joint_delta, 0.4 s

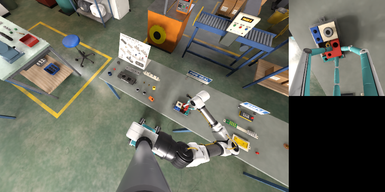R joints 54 58 -62 124 72 -97 109, 477 -254 73, 1 0 -100, 66 -75 0, 31, tips 0 -22 199, 18 11 199, -19 10 198. Torso joints 426. Base. Camera 32 17 1066, 32 17 -93, 46 -89 -1

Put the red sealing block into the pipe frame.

R495500497499493505500485t500512497i486489495m514490495
